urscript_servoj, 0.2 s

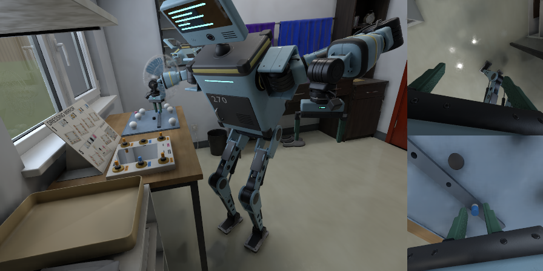R joints 125 137 -103 95 -96 81 -62, 54 -725 47, -2 -2 -100, 36 -93 1, 30. L joints 82 125 -55 141 -75 76 -134, 237 460 172, -1 1 -100, 41 -91 -1, 110. Torso joints 362. Base. Camera 927 646 474, -64 -66 -39, -69 72 -9
servoj([2.1821, 2.3927, -1.7970, 1.6603, -1.6716, 1.4108, -1.0866]) # right
rq_move(184) # right
servoj([1.4367, 2.1741, -0.9644, 2.4644, -1.3171, 1.3277, -2.3472]) # left
rq_move(0) # left
set_torso([0.362])
set_base([0.000, 0.000, 0.0000])

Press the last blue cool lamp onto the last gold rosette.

servoj([2.1848, 2.3911, -1.8094, 1.6571, -1.6743, 1.4000, -1.0867]) # right
servoj([1.4363, 2.1740, -0.9640, 2.4650, -1.3178, 1.3279, -2.3464]) # left
